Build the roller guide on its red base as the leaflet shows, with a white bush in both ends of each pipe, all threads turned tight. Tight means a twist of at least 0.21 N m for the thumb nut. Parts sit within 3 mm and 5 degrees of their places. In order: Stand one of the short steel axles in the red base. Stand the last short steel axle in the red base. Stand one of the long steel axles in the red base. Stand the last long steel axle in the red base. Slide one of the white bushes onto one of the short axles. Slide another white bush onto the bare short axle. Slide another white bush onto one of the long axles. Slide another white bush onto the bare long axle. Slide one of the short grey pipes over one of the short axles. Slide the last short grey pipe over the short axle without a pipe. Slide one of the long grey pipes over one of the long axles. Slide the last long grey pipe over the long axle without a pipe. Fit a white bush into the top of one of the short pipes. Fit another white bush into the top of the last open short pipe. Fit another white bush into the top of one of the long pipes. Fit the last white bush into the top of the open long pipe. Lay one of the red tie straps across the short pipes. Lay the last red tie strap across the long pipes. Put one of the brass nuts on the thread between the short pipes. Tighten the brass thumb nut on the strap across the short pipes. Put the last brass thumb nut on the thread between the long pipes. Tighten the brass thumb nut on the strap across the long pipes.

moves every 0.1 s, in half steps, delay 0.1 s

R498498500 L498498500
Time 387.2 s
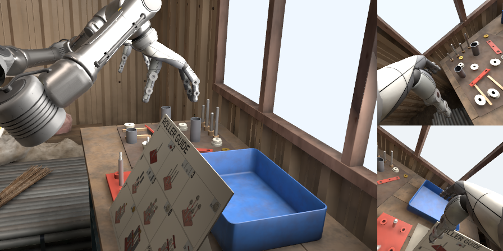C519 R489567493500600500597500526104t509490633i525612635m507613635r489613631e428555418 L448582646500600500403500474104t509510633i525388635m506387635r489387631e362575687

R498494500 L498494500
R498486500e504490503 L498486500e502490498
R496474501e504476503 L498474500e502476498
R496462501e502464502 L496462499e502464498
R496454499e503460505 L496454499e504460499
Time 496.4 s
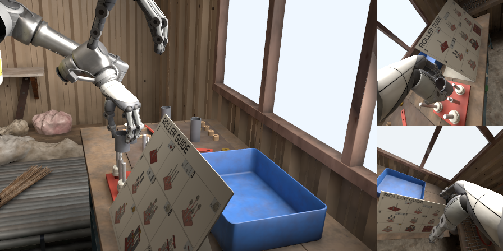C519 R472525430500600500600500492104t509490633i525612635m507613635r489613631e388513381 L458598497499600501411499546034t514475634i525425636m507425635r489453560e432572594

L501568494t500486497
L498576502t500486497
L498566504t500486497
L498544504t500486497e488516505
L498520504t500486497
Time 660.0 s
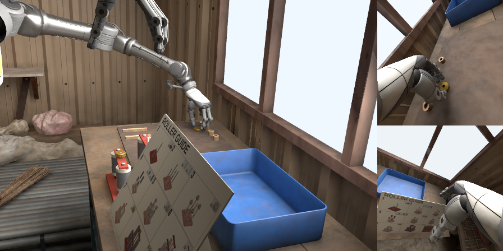C519 R472525430500600500600500492104t509490633i525612635m507613635r489613631e388513381 L514634630500600500418500558029t515471634i526427635m507427635r489457572e414549650

L498506498t500499500i500501500m500501500
Lt500495499i499502499m500502499r500499499
Lt501490497i499504498m500503498r501500497
Lt501488496i499506498m500504498
Lt501489497r500500497
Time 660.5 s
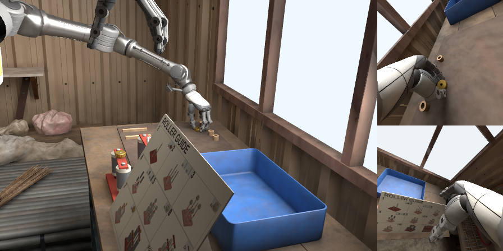C519 R472525430500600500600500492104t509490633i525612635m507613635r489613631e388513381 L515636629500600500418500558023t516468634i525429635m507430635r490457569e415550649

Lt500490498i499507499m500505499r500500497
Lt500490498r500500497
Lt500490498r500500497
L496496498t500489497r500499497
Lt500489497r500499497
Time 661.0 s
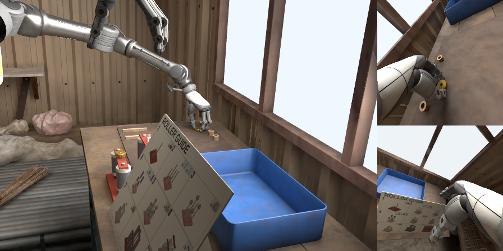C519 R472525430500600500600500492104t509490633i525612635m507613635r489613631e388513381 L515636629500600500418500558023t515469634i525429635m507431635r489457565e415550649

L496498498t500489497r500499497
Lt500489497
Lt500489497r500499498
L498490498t500489497
L498474498t500489497r500498499
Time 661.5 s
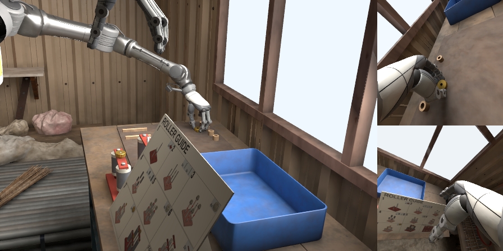C519 R472525430500600500600500492104t509490633i525612635m507613635r489613631e388513381 L514636629500600500418500558023t515468634i525429635m507430635r489455561e415550649

L496456494500498500500t500489497
L491440483t500489497
L483434461500496500500t500489497
L477436436500492500500t500489497
L469446416500490500500t500489497
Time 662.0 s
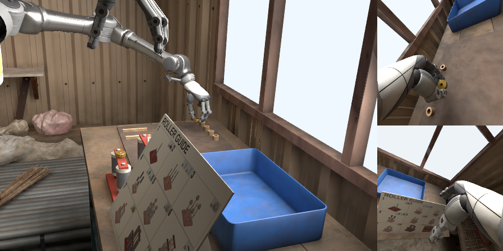C519 R472525431500600500600500492104t509490633i525612635m507613635r489613631e388512381 L512623623500600500417500556022t515468634i525429635m507430635r489453560e412541654

L464456407500490500500t500489497e499468506
L464464403498490500500t500489497e502482500
L466468401498488500500t499489497
L464470403498488500500t499489497
L464472401498488500500t499489497
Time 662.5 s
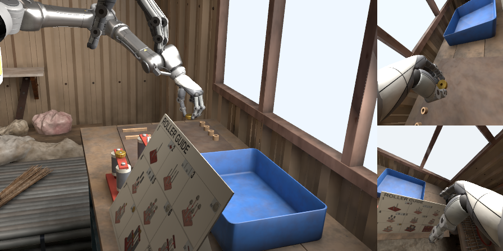C519 R472525430500600500600500492104t509490633i525612635m507613635r489613631e388512381 L504612597500600500412500547022t515468634i525429635m507430635r489453560e411533656

L466472403498488500500t499489497
L466472403500490500500t499489497
L464472403500490500500t499489497
L464470403500490500500t499489497e539512459
L466470403498490500500t499489497e542508452
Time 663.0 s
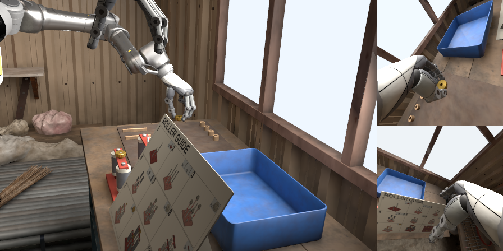C519 R472525430500600500600500492104t509490633i525612635m507613635r489613631e388512381 L494605571501600500407500537023t515468634i525429635m507430635r489453560e415539651

L466470403498490502500t499489497e546504446
L464472403500488502500t499489497
L464472403500488500500t499489497
L466470403500490500500t499489497
L464472403500490500500t499489497e547500418
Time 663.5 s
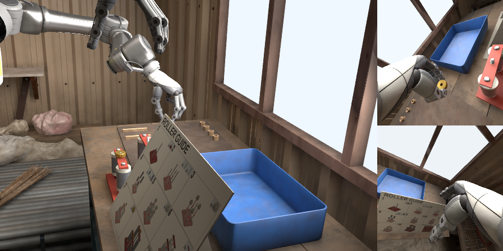C519 R472525430500600500600500492104t509490633i525612635m507613635r489613631e388513381 L485597544500600500404500527022t515468634i525429635m507430635r489453560e427541637

L464474403500490500500t499489497
L464478403500490500500t499489497
L466486409500490500500t499489497
L469496420500490500500t499489497
L477506442500494500500t499489497e517508436
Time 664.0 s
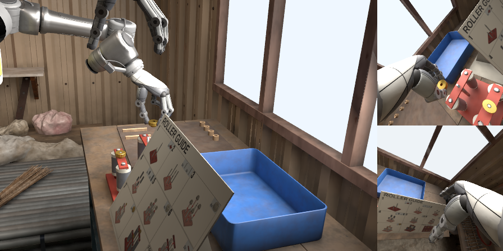C519 R472525430500600500600500492104t509490633i525612635m507613635r489613631e388512381 L477592517500600500401500517022t515468634i525429635m507430635r489453560e438542614

L488518471t498489497
L493518491t498489497
L496510500498498500500t498489497
Lt498489497
Lt498489497
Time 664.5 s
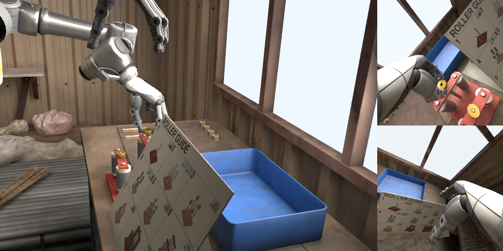C519 R472525430500600500600500492104t509490633i525612635m507613635r489613631e388512381 L474596511500600500401500514023t515468634i525429635m507430635r489453560e440545605

Lt498489497
Lt498490497
L498498504t498490497i500506498
L499500506t498489497
Lt498489497
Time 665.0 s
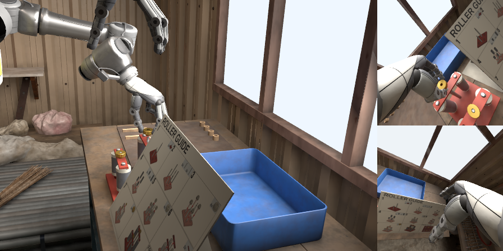C519 R472525430500600500600500492104t509490633i525612635m507613635r489613631e388512381 L474596511500600500401500514023t515469634i526429635m507431635r489453560e440545605

Lt498489497
Lt498489497
Lt498489497
Lt498489497
L496498504t498489497
L495502506502500498500t498489497
Lt498489497
L496504502t498489497
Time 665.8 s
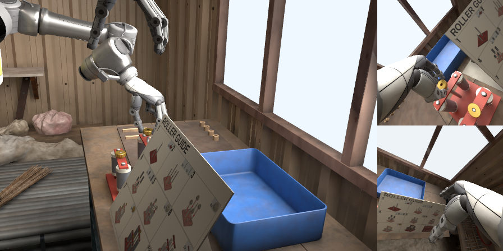C519 R472525430500600500600500492104t509490633i525612635m507613635r489613631e388512381 L474597512500600500401500514022t515469634i526430635m507431635r489453560e440545605

L498506502t498489497
L498508502t498489497
L498508502t498489497
L498508502t498489497
L498508502t498489497
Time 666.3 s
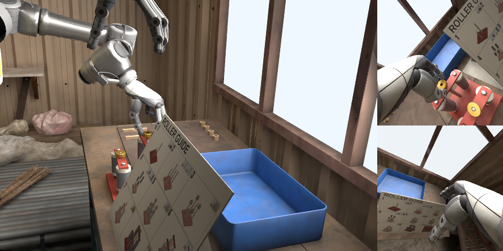C519 R472525430500600500600500492104t509490633i525612635m507613635r489613631e388512381 L474599512501600501401501514022t515469634i526430635m507431635r489453560e439547605

L496508502t498489497
Lt498489497
L498500502t498489497
Lt498490497
Lt498489497
L498498502498506500500t498492498i499505499m500504498
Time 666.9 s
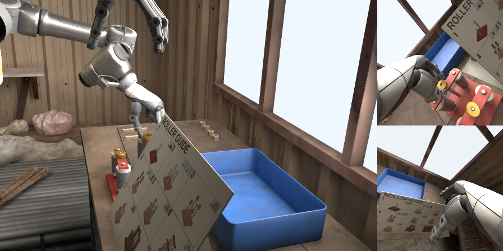C519 R472525430500600500600500492104t509490633i525612635m507613635r489613631e388512381 L474601512501600501401501514022t515468634i526429635m507430635r489453560e439548605

L498498502500542500500t498491498e495484535
L498500502500584500500t498493498i499504499m500502499
L496498502498606500500t498492498e489452563
L496498502498612502500t498491498i499504499m500503499
L496498502498600502500t498490498i499506499m500505499
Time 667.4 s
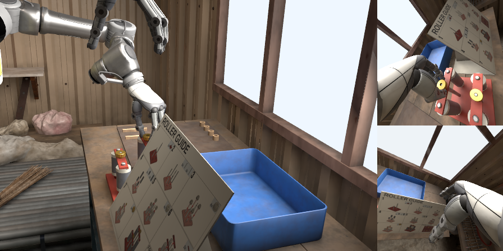C519 R472525430500600500600500492104t509490633i525612635m507613635r489613631e388512381 L474601512501600501421500562023t515468634i526429635m507430635r489453560e438542615

L496498502498584500500t498491497m500506498e509414493
L498498502498574500500t498490497
L498498502498570500500t498490497
L498498502498570500500t498490497e510522471
L496498502500574502500t498490497e508572471
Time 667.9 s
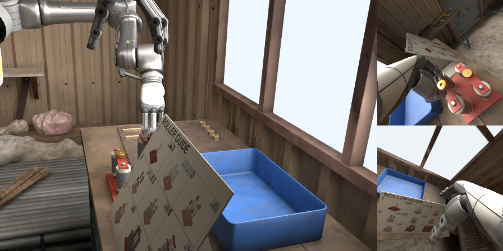C519 R472525430500600500600500492104t509490633i525612635m507613635r489613631e388513381 L474601512501600500489500599022t516468634i526430635m507430635r489453560e439522614

L496498502502586502500t498490497
L496498502500602502500t498490497i499506498
L494498502500610502500t497490498
L494498502500608500500t498492498i499505498m500504498e515512374
L496496502502574500500t499496499i500502500m500502500
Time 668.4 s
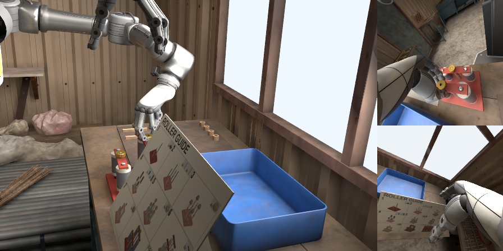C519 R472526430500600500600500492104t509490633i525612635m507613635r489613631e388513381 L474601512500600499568501574022t515469634i526430635m507430635r489453560e443537597

L498496502502526500500t500499500i500499501m500499501
L498498504502468498500t500499499i500498500m500498500
L498498504502420498500t500499500i500498500
L498498504500398500500t500500499i500498500m500498500e488490599
L498498504500394498500t500501500i500498500m500498500
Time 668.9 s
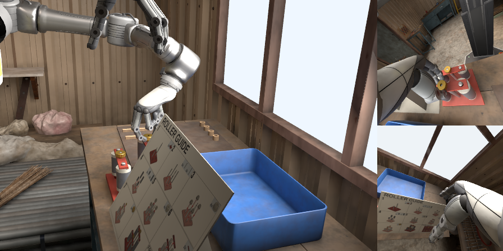C519 R472525430500600500600500492104t509490633i525612635m507613635r489613631e388512381 L475601512500600500564500577026t515471634i526428635m507428635r489453560e442535601

L498498502500402498500e484458578
L498498500498416498500t500501500e490440549
L498498502498424498500i500499500r500501501
Re506500503 L494498502496426498500t500501500r500502505e489500535
L492498501496426498500m500499500r500501506e485578537
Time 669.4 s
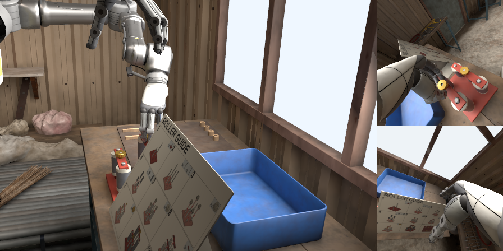C519 R472525430500600500600500492104t509490633i525612635m507613635r489613631e388513381 L475601512500600502494498600029t515471633i526426635m507427635r489454561e440523612

L494498502498424498500r500501506e484606525
L496498502498412498500r500501505
L496498498498400496500r500501504
L496496496498394496500r500501503
L496496498500392496500t500500501i499502500m500501501
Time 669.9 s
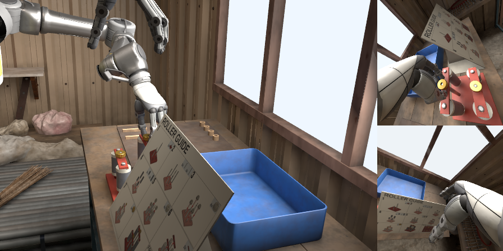C519 R472525430500600500600500492104t509490633i525612635m507613635r489613631e387512381 L475601512500600501419499558030t515472634i526426635m507426635r489456570e437548613

L498496498500392498500t500497501i499505500m500504501e513542411
L498498500500400498500m500505500r500500501
L496496500502438496500t500499500i500501500m500501500
L496496500502476496500t500494499i500500499m500501499r500500499
Lt501490497i500503499m500502498r500500497
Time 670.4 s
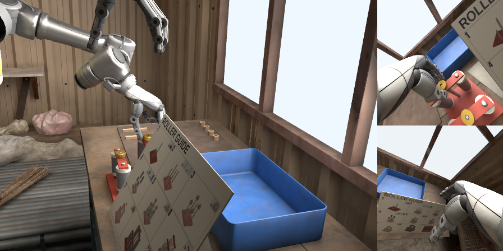C519 R472526430500600500600500492104t509490633i525612635m507613635r489613631e388512381 L474601512500600500401500485026t515472635i525429636m507430635r489457571e439556597

Lt501486496i499505498m500505497
L498496500500508500500t501488497i499504499m500504499r500500497e502490506
L500496500500546500500t501489497i499505499r500500497e501474540
L500498502500588500500t501489497r500500497
L498496504498608500500t501488497i500504499r500500497
